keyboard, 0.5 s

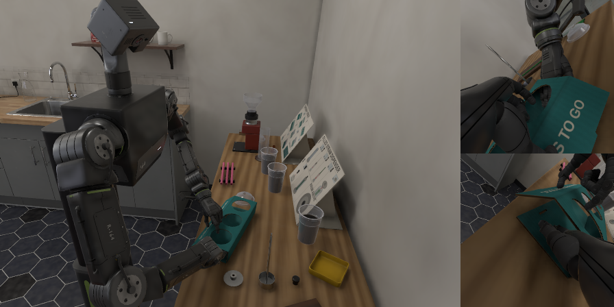R -47 819 749, 0 100 -1, 19 1 98, 27, tips 46 87 63, 22 122 80, 3 132 82, -15 123 80, -33 103 71. L -51 742 873, 16 96 -24, -55 29 78, 42, tips 11 -2 100, 13 -78 101, 5 -36 62, -9 -34 56, -18 -33 50. Base. Camera 808, 1 43 90, 100 -2 0

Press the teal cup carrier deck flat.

R> x16 middle 0 -3 1 ring 0 -2 1 L> d5 r15 s2 i7 q7 j10 x1
